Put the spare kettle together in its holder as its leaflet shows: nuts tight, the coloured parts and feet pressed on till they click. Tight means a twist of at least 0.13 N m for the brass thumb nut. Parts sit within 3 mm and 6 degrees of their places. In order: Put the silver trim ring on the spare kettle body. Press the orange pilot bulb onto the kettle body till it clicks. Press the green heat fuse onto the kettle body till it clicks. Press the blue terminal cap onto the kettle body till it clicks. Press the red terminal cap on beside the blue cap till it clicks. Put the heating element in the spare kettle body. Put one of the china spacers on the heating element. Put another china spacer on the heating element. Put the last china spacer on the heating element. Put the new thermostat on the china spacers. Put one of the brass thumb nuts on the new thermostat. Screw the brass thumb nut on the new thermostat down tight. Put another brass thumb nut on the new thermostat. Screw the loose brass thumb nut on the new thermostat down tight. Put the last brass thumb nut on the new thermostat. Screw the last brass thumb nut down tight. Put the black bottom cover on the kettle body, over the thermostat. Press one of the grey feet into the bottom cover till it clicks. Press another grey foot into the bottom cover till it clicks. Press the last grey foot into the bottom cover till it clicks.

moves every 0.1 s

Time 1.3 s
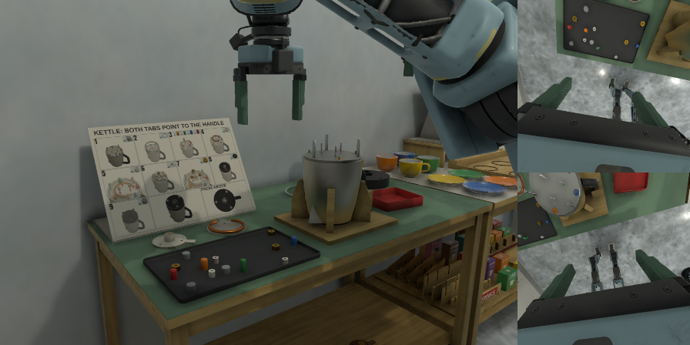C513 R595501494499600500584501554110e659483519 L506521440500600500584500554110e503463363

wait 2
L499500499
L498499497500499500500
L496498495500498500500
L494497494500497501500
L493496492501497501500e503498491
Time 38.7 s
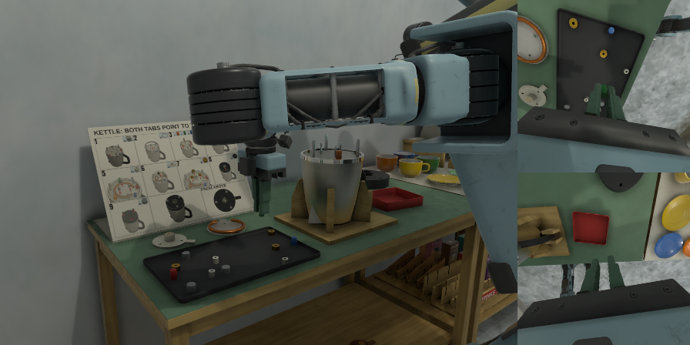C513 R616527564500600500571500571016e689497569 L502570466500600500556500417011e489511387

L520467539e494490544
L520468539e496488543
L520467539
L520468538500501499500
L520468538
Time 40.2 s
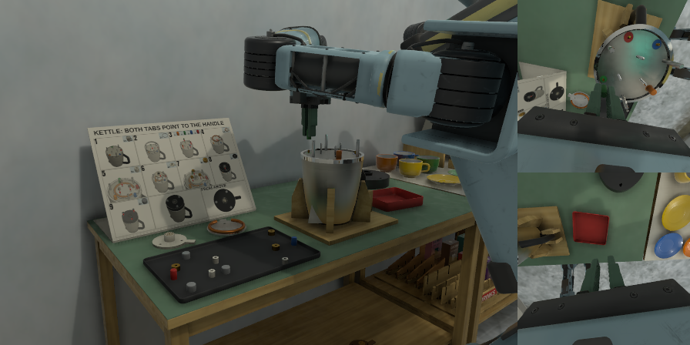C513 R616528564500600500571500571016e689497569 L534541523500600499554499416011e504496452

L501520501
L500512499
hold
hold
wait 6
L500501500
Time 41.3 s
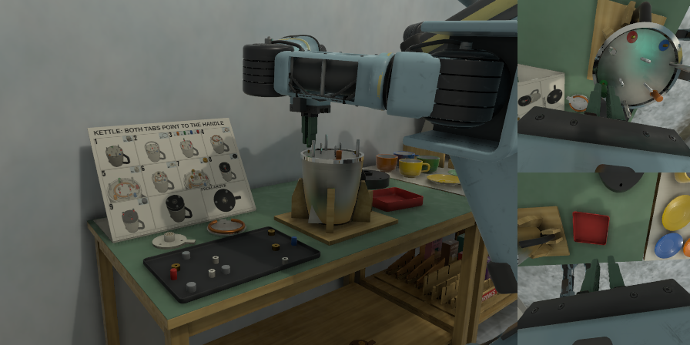C513 R616528564500600500571500571016e689497569 L534545523500600500554500416011e504499452

L500503500
L500505500
L500505500
L500506500
L500506500
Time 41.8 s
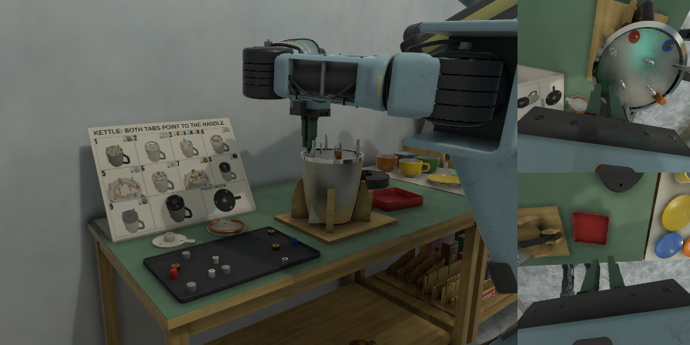C513 R616528564500600500571500571016e689497569 L534548523500600500554500416011e504500452

L500506500
L500505500
L500506500
L500508500
L500508500
hold
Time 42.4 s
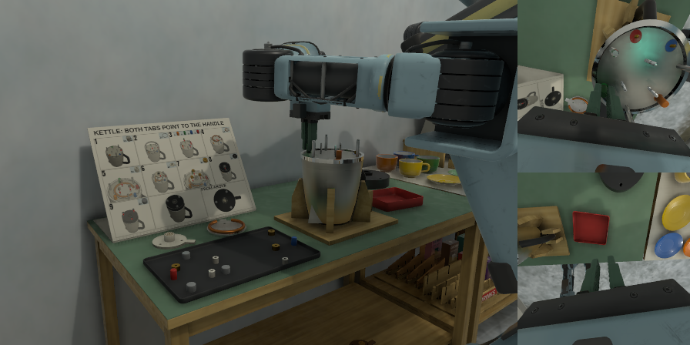C513 R616528563500600500571500571016e689497569 L534549523500600500554500416011e503501452

hold
L500504500500500500514
L501501500500500500510
hold
hold
L500499500
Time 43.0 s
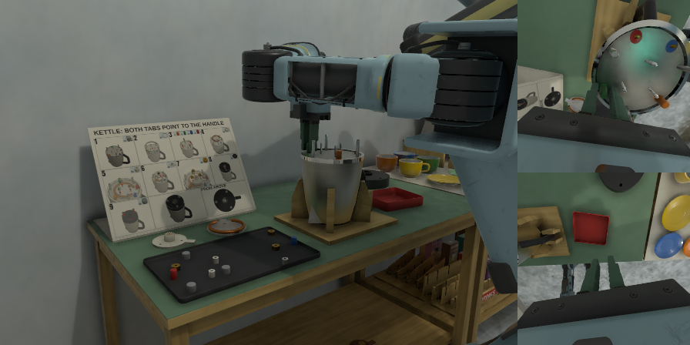C513 R616528564500600500571500571016e689497569 L535549523500600500554500416021e503501452

hold
hold
hold
L500489500
L500479500e501485499
L499471496500496500500
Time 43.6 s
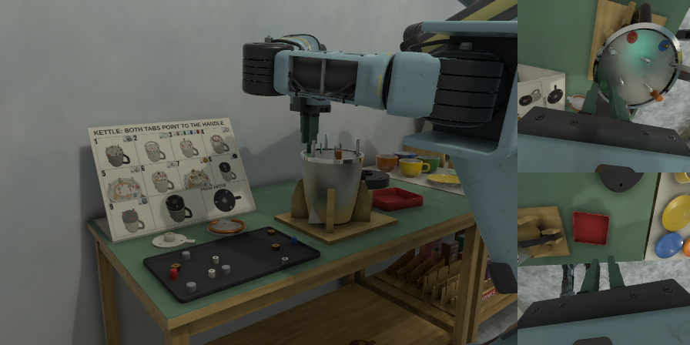C513 R616528564500600500571500571016e689497569 L534543523500600500554500416021e504498452

L497470491499491500500
L496480487500486499500
L496492483500483499508
L495499482499482500500
L494499482499482500500
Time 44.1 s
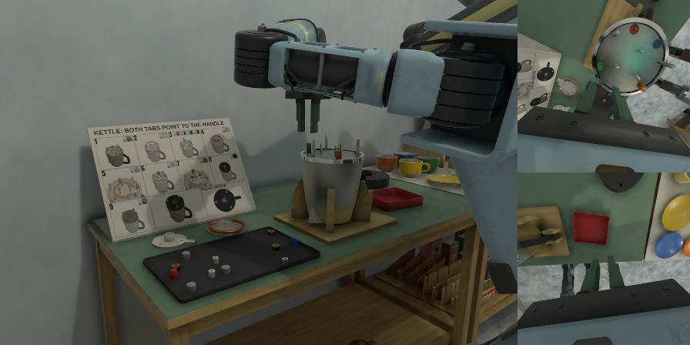C513 R616528563500600500571500571016e689497569 L532536515500600500576500435029e500494446

L495500482500482500500
L495500482500482500500
L495500482499482500500e492495482
L495500482499482500500
L495501482500482500500
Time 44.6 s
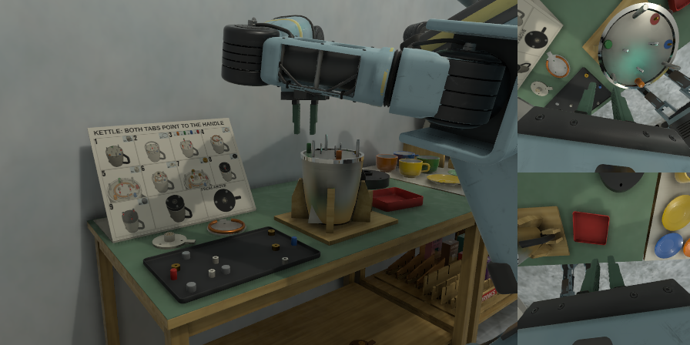C513 R616528564500600500571500571016e689497569 L529536505500600500593500464029e496493437

L495503482500482500500
L495505482499482500500
L495508481499482500500
L495510481499482500500
L495513482500482500500
